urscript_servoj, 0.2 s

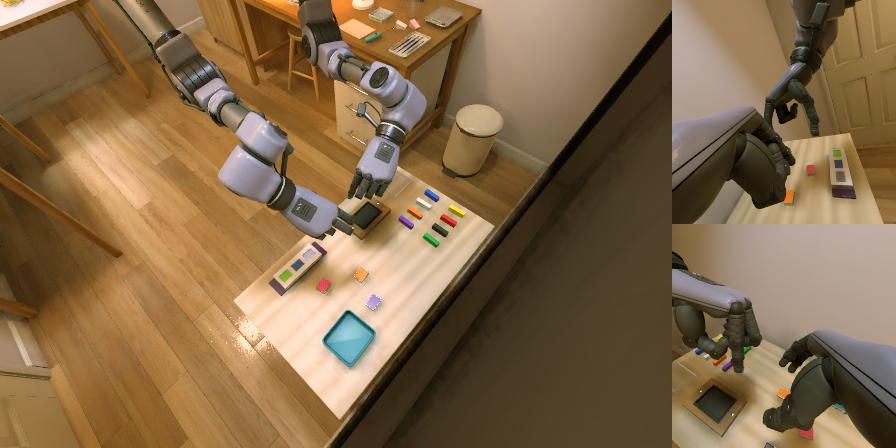R joints 42 -12 62 22 -74 -11, 662 -45 202, -17 37 -91, 91 41 0, 62, tips 15 9 125, 24 85 126, 5 86 125, -11 40 66, -27 38 59. L joints 35 -8 71 45 -73 -41, 639 23 205, 2 -47 -88, -65 67 -37, 0, tips 21 -44 80, 20 -46 124, 5 -44 74, -11 -40 66, -27 -38 60. Torso joints 727. Base. Camera 995 -201 776, -47 23 -85, 52 86 -6
servoj([0.7285, -0.2021, 1.0873, 0.3898, -1.2966, -0.1861]) # right
rq_move(90) # right
set_thumb([0.015, 0.009, 0.125]) # right
set_index([0.024, 0.085, 0.126]) # right
set_middle([0.005, 0.086, 0.125]) # right
set_ring([-0.011, 0.040, 0.066]) # right
set_little([-0.027, 0.038, 0.059]) # right
servoj([0.6038, -0.1436, 1.2418, 0.7895, -1.2709, -0.7153]) # left
rq_move(255) # left
set_thumb([0.021, -0.044, 0.080]) # left
set_index([0.020, -0.046, 0.124]) # left
set_middle([0.005, -0.044, 0.074]) # left
set_ring([-0.011, -0.040, 0.066]) # left
set_little([-0.027, -0.038, 0.060]) # left
set_torso([0.727])
set_base([0.000, 0.000, 0.0000])

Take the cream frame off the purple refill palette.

servoj([0.7287, -0.2025, 1.0866, 0.3881, -1.2980, -0.1862]) # right
rq_move(91) # right
set_thumb([0.015, 0.008, 0.125]) # right
set_little([-0.027, 0.037, 0.060]) # right
servoj([0.6016, -0.1437, 1.2448, 0.7901, -1.2700, -0.7148]) # left
set_thumb([0.021, -0.044, 0.081]) # left
set_index([0.020, -0.047, 0.125]) # left
set_middle([0.005, -0.043, 0.075]) # left
set_little([-0.027, -0.037, 0.060]) # left
set_base([-0.011, 0.015, -0.0883])
